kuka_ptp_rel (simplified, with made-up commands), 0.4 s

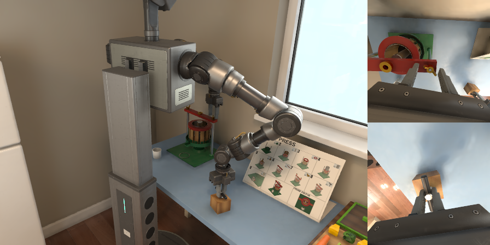R joints 30 66 -121 124 -2 -55 -138, 96 -362 843, 0 0 -100, 88 -47 0, 17. L joints 89 -13 -109 76 -71 4 -23, 472 -75 1046, 0 -1 -100, -39 -92 0, 50. Torso joints 933. Base. Camera -875 -874 1667, 73 55 -40, 61 -80 1

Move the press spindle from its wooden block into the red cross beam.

R: PTP_REL {A1 0.47, A2 0.76, A3 -0.01, A4 1.75, A5 -0.64, A6 -1.07, A7 0.18}
R: GRIP(0.2)
L: PTP_REL {A1 1.05, A2 0.02, A3 0.24, A4 0.94, A5 -0.05, A6 0.72, A7 35.43}
SET_torso({t1 -8.1})
